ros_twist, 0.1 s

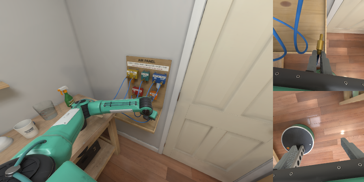R 370 -444 305, 0 0 -100, 0 -100 0, 110. L 602 150 144, 41 -7 -91, -15 -99 1, 9. Base. Head 26 32. Camera 136 38 668, 77 37 -53, 43 -90 0

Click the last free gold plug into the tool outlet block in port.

right_twist: {linear: {x: 0.000, y: 0.000, z: 0.000}, angular: {x: 0.00, y: 0.00, z: 0.00}}
right_gripper: {position: 0.110}
left_twist: {linear: {x: 0.205, y: 0.002, z: 0.032}, angular: {x: 0.04, y: 0.04, z: 0.27}}
left_gripper: {position: 0.000}
cmd_vel: {linear: {x: 0.000, y: 0.000}, angular: {z: 0.00}}
head: {pan: 0.00, tilt: 0.00}
